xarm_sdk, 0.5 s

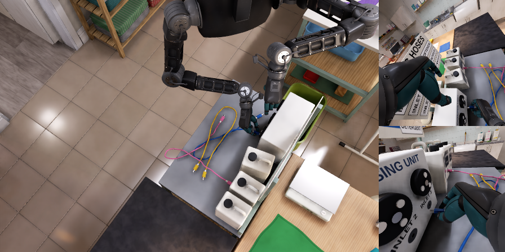R 441 10 56, 49 43 -76, 66 -75 0, 4, tips 17 33 125, 16 59 126, 7 45 63, -10 43 56. L 460 1 406, 1 0 -100, -94 34 -1, 42, tips 15 -8 124, 15 -85 125, 6 -44 74, -10 -40 66. Base. Camera 984 -396 1638, -39 6 -92, 26 96 -5
right.set_servo_cartesian([440.7, 9.6, 56.2, -179.9, -40.4, 41.0])
right.set_gripper_position(38)
right.move_thumb(16.6, 32.9, 124.7)
right.move_index(15.8, 59.1, 125.7)
right.move_middle(6.7, 45.4, 62.6)
right.move_ring(-10.2, 43.2, 55.8)
left.set_servo_cartesian([459.6, 0.9, 406.0, -179.2, 0.0, -110.1])
left.set_gripper_position(368)
left.move_thumb(15.0, -8.0, 124.4)
left.move_index(15.0, -85.2, 125.1)
left.move_middle(6.2, -43.9, 74.0)
left.move_ring(-10.2, -40.4, 66.1)
base.move(0.0, 0.0, 0.0)

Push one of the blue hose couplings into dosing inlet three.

right.set_servo_cartesian([451.9, -0.5, 54.6, -180.3, -38.8, 35.0])
right.set_gripper_position(0)
right.move_thumb(16.7, 44.6, 121.4)
right.move_index(17.3, 47.9, 122.7)
right.move_middle(6.7, 45.5, 62.6)
right.move_ring(-10.2, 43.3, 55.8)
left.set_servo_cartesian([459.7, 1.0, 406.0, -179.2, 0.0, -110.1])
left.set_gripper_position(367)
left.move_thumb(15.3, -7.5, 124.4)
left.move_index(14.9, -84.9, 125.1)
left.move_middle(6.2, -43.8, 73.9)
left.move_ring(-10.2, -40.4, 66.2)
base.move(-0.1, 0.0, 0.0)
